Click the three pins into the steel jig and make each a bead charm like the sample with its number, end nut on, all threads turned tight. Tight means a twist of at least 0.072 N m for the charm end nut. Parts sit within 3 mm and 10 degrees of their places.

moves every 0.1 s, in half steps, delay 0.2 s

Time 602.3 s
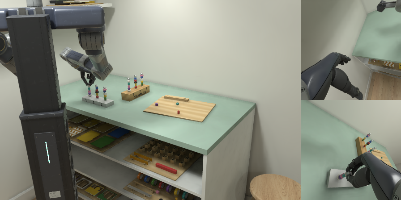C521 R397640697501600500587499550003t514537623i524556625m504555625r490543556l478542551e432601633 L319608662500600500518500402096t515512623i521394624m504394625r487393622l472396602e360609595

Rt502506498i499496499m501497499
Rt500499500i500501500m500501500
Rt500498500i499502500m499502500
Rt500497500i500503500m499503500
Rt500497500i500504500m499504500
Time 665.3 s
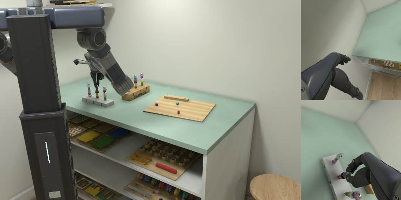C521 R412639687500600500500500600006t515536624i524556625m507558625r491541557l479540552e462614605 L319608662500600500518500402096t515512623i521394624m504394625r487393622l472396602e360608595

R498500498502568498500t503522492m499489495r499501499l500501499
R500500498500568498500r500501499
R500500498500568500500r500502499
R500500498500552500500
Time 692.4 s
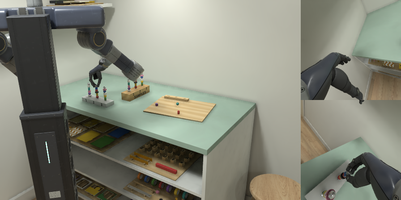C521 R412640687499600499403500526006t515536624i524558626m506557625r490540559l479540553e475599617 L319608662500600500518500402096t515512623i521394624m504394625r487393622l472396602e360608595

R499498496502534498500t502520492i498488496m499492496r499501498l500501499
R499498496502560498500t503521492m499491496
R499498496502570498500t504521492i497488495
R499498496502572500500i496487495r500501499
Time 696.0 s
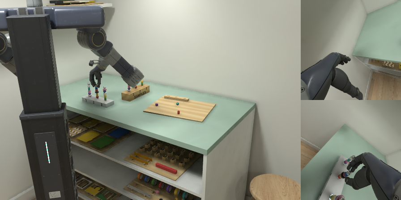C521 R412640687501600500419501558021t515529625i524564625m506565625r490541566l478539559e475604609 L319608662500600500518500402096t515512623i521394624m504394625r487393622l472396602e360608595

R498498498500464502500
hold
hold
Rt500506500i500495500m500495500
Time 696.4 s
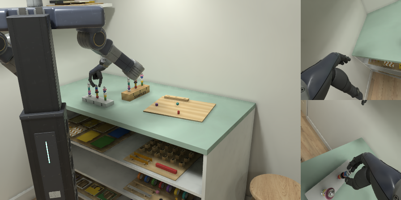C521 R412639687500600500402500522021t515529625i524565625m506565625r490541566l478539559e476598618 L319608662500600500518500402096t515512623i521394624m504394625r487393622l472396602e360608595

R500498498
Rt500506500i500495500m500495500
Rt500505500i500494500m500494500
Rt500505500i500494500
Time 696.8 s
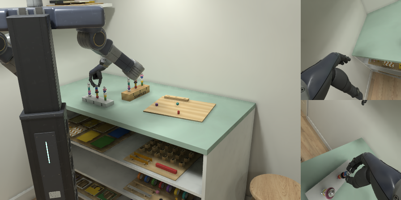C521 R412639687500600500403500522012t515534625i524561626m506561626r490541566l478539559e476598618 L319608662500600500518500402096t515512623i521394624m504394625r487393622l472396602e360608595

Rt500502499i499498499m500499499
Rt501508497i499497498m500498498r500500499
Rt502514495i498495498m500495497r500500497l501500497
Rt502515495i498493498m500494497
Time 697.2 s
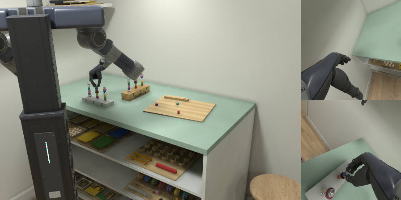C521 R412639687500600500403500523008t515535625i524558626m506558626r490541566l478539559e476598618 L319608662500600500518500402096t515512623i521394624m504394625r487393622l472396602e360608595

Rr500500497
Rt501514495i499492497m500493497r500500497l501500498
Rl500500498
Rr500500497l500500498
Rl500500498
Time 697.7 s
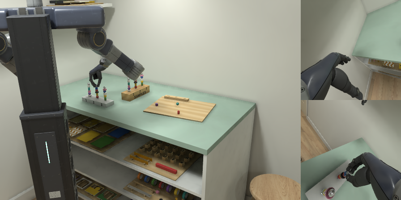C521 R412639687500600500403500523006t515537624i524559626m506558625r490540562l479539556e476598618 L319608662500600500518500402096t515512623i521394624m504394625r487393622l472396602e360608595

Rr500501497l500501498
R497498496500508500500t502517494i498491497m499492497l500501498
R499498496500536500500t502521492i497489496m499490496e509510478
R499498496500564500500t502522491m499490495r499501499l500501499
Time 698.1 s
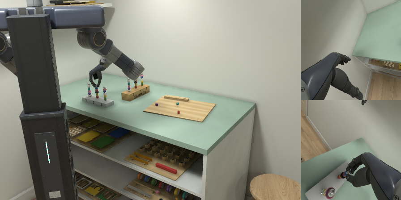C521 R412639687500600500403500523006t515537624i524558625m507558625r490541558l479540553e476598618 L319608662500600500518500402096t515512623i521394624m504394625r487393622l472396602e360608595

R499498496500578500500t503522491i497488496m499489495l500501499
R497498496502580500500t505521492r500501499
R497498496502578500500t507521492r500501499
R498498498500572500500t510521492
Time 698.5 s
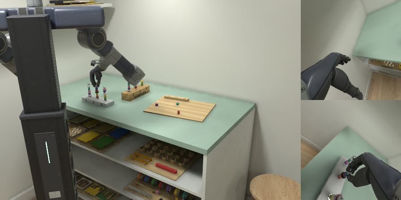C521 R412640686500600500425500566004t511539623i524557625m505558625r490542557l478541551e477603610 L319608662500600500518500402096t515512623i521394624m504394625r487393622l472396602e360608595

R498496498500544500500
R500496498
Rt511520492m500488494
hold
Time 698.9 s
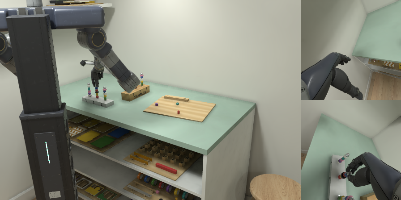C521 R412639686500600500458500591003t510539623i524556625m505558626r490543556l478541551e471610604 L319608662500600500518500402096t515512623i521394624m504394625r487393622l472396602e360608595

Rt512520492
Rt512519492
Rt506509497i498495498m500494497
Rt499500500i500501500m500501500
Rt500499500i500502500m500502500
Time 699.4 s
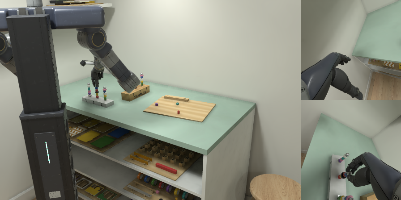C521 R412639686500600500458500591003t510539623i524556625m505558626r490543556l478541551e471610604 L319608662500600500518500402096t515512623i521394624m504394625r487393622l472396602e360608595

Rt500498500i500503500m500502500
Rt501497500i500503500m500503500
Rt502494500i500505500m500504500r500499502l500499501
Rt504495501i499504500m501502500r500499504l500499503
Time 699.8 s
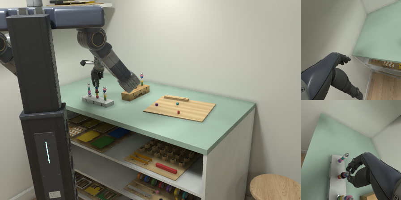C521 R412639686500600500458500591009t509536624i525559626m505561626r490543556l478541551e471610604 L319608662500600500518500402096t515512623i521394624m504394625r487393622l472396602e360608595

Rt504496501i499502500r500497505
Rr500499506l501499505
Rt502500500
Rt501500500r500501503l500500503
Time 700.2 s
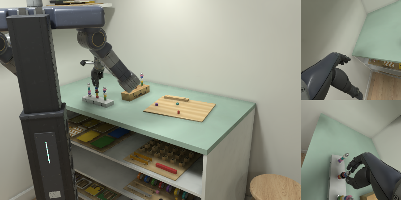C521 R412639686500600500458500591018t513531625i524564626m506563626r490540561l478540554e471610604 L319608662500600500518500402096t515512623i521394624m504394625r487393622l472396602e360608595

Rr500500502l500500502
Rr500500502l500500502
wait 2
R498500498500482498500t501498500i500501500m500501500l501499501
R498500498500454498500
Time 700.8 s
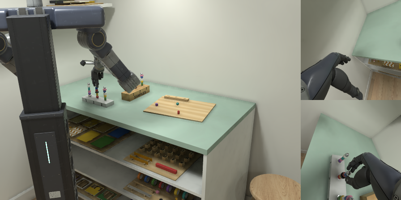C521 R412639686500600500458500591018t514531625i524563626m506563626r490540566l478540559e471610604 L319608662500600500518500402096t515512623i521394624m504394625r487393622l472396602e360608595

R500500500500428500500
R502500500498410500500
R500496502500410502500
R498494502500422502500
